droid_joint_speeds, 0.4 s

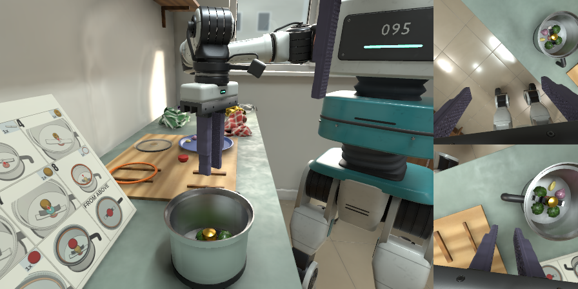R joints 77 48 -73 105 83 -99 -44, 455 -224 128, 2 0 -100, 99 16 2, 29. L joints 109 16 -84 80 -74 104 -113, 465 45 301, 0 0 -100, 0 -100 0, 128. Torso joints 378. Base. Camera 786 82 334, -71 -62 -33, -66 75 1

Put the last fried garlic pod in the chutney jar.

[-0.26, 0.97, 0.11, 0.60, 0.08, 0.20, -0.42, 0.77, 0.00, 0.00, 0.00, 0.00, 0.00, 0.00, 0.00, 0.00, 0.000, 0.000, 0.000, 0.000]
